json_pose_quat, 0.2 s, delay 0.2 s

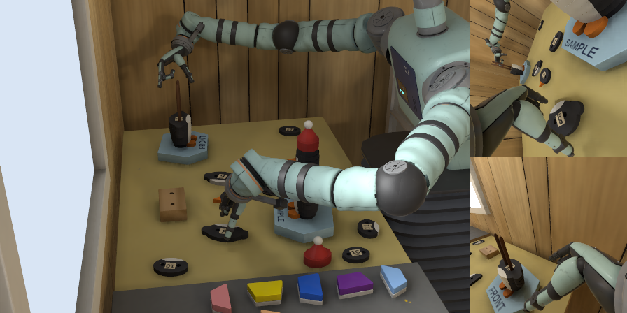R 674 -345 151, -21 71 -67, 96 28 0, 54, tips 13 -6 104, 13 85 105, 5 36 62. L 573 207 29, 34 2 -94, -5 100 0, 56, tips 13 7 104, 13 -86 105, 5 -37 62. Base. Camera 625 1424 805, -6 -89 -45, -100 8 -2
{"right": {"position": [0.674, -0.345, 0.151], "rotation": [0.327, -0.549, -0.730, -0.243], "gripper": 0.054, "thumb": [0.013, -0.006, 0.104], "index": [0.013, 0.085, 0.105], "middle": [0.005, 0.036, 0.062]}, "left": {"position": [0.573, 0.207, 0.029], "rotation": [0.173, -0.024, 0.985, 0.006], "gripper": 0.056, "thumb": [0.013, 0.007, 0.104], "index": [0.013, -0.086, 0.105], "middle": [0.005, -0.037, 0.062]}, "base": [0.000, 0.000, 0.000]}

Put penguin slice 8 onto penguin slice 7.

{"right": {"position": [0.674, -0.345, 0.150], "index": [0.013, 0.084, 0.105], "middle": [0.006, 0.036, 0.061]}, "left": {"position": [0.574, 0.207, 0.012], "gripper": 0.034, "thumb": [0.013, -0.008, 0.105], "index": [0.013, -0.070, 0.105], "middle": [0.005, -0.036, 0.062]}}
